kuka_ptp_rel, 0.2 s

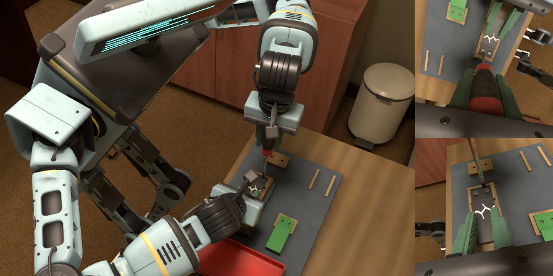R joints 112 55 -81 117 -65 48 -39, 464 -87 931, 2 79 -61, 100 -1 1, 20. L joints 146 6 -88 82 -66 98 -7, 471 -29 1058, 0 0 -100, -99 -10 0, 29. Torso joints 342. Base. Camera 652 -632 1821, -31 56 -77, 88 48 0

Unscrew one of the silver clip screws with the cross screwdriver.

R: PTP_REL {A1 0.03, A2 0.01, A3 0.00, A4 0.05, A5 -0.03, A6 -0.01, A7 0.06}
L: PTP_REL {A1 -2.34, A2 0.01, A3 3.27, A4 0.25, A5 -2.73, A6 2.38, A7 -24.65}
L: GRIP(0.0)
